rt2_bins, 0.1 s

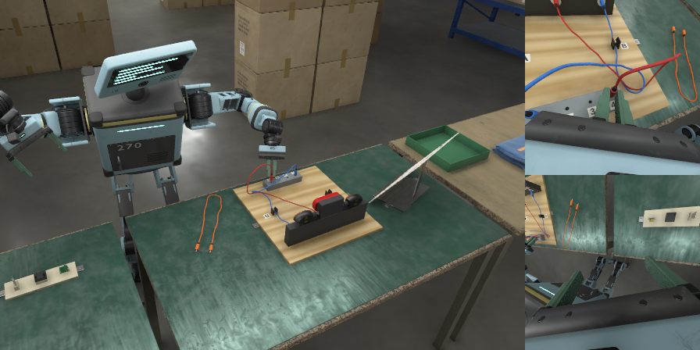R 417 -306 1165, 4 41 -91, 35 -86 -37, 110. L 318 484 873, 70 -26 -67, -35 -94 0, 11. Base. Camera 1623 -102 1897, -75 31 -58, 36 93 4

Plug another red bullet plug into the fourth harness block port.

0 128 128 128 128 128 128 0 128 128 124 128 128 128 255 128 128 128
